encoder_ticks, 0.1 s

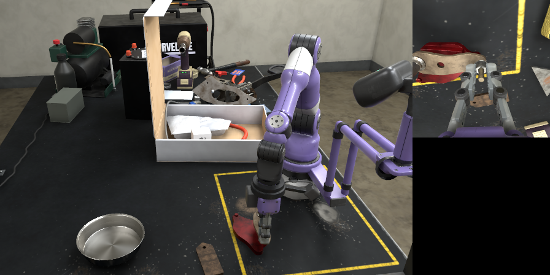R joints -56 19 112 0 49 62, 168 253 63, 0 0 -100, 10 100 0, 13. Camera 385 883 658, -12 -87 -48, -99 14 0
1407,2268,3321,2047,2602,2755,13

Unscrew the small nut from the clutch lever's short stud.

1407,2268,3321,2047,2602,2634,28
